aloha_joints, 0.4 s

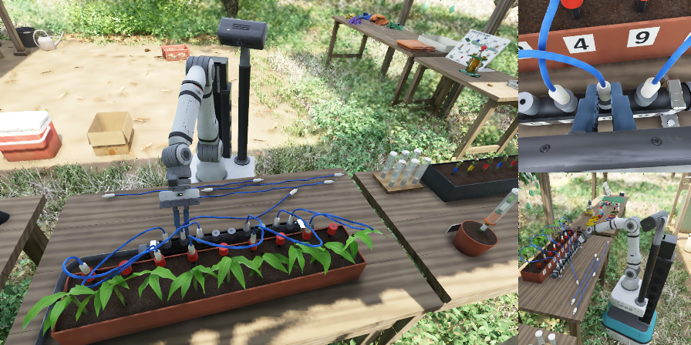R joints 3 4 113 31 21 -42, 626 15 80, 70 15 -70, 24 -97 2, 12. Torso joints 186. Base. Camera 1111 208 726, -77 3 -64, -2 100 6
[0.046, 0.067, 1.981, 0.545, 0.366, -0.732, 0.11, 0.186, 0.000, 0.000, 0.000]

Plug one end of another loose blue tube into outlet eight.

[0.046, 0.065, 1.980, 0.540, 0.369, -0.726, 0.26, 0.186, 0.000, 0.000, 0.000]
